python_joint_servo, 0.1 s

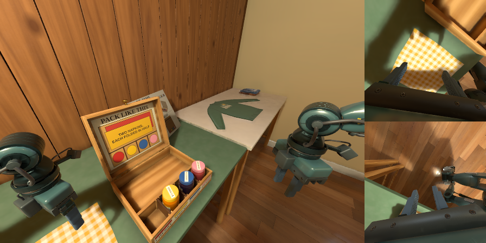R joints -23 126 20 124 -64 67 -48, 358 -300 173, -1 1 -100, -100 0 1, 36. L joints 85 77 -81 132 -88 94 31, 324 292 131, -1 -1 -100, -41 -91 1, 88. Torso joints 350. Base. Camera 121 -3 506, 88 -3 -46, -4 -100 0
right.servo_j([-0.400, 2.200, 0.353, 2.156, -1.116, 1.175, -0.840])
right.gripper.move(0.036)
left.servo_j([1.485, 1.348, -1.421, 2.309, -1.530, 1.633, 0.536])
left.gripper.move(0.088)
torso.move(0.350)
base.move(0.000, 0.000, 0.000)

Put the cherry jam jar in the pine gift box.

right.servo_j([-0.401, 2.201, 0.353, 2.156, -1.117, 1.174, -0.840])
left.servo_j([1.464, 1.543, -1.405, 2.312, -1.530, 1.623, 0.493])
